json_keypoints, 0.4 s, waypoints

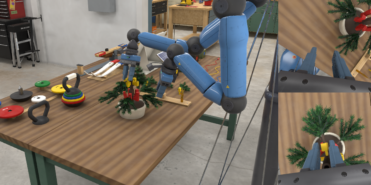R 609 98 230, -2 35 -94, 100 5 0, 25. L 381 162 223, 37 -7 -93, 49 -84 25, 40. Base. Camera -234 1297 763, 50 -77 -39, -84 -54 -1
{"right": {"points": [611.9, 56.1, 342.5, 587.0, 96.6, 230.1, 631.7, 98.8, 229.9]}, "left": {"points": [337.4, 170.3, 334.4, 396.0, 137.4, 230.6, 366.9, 187.3, 215.5]}, "base": [0.0, 0.0, 0.000]}

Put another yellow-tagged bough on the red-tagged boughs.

{"right": {"points": [574.6, 13.2, 387.6, 568.2, 50.7, 270.0, 626.7, 51.6, 282.3]}, "left": {"points": [337.3, 170.2, 334.4, 396.0, 137.3, 230.6, 366.9, 187.2, 215.5]}, "base": [0.1, 0.2, 0.000]}
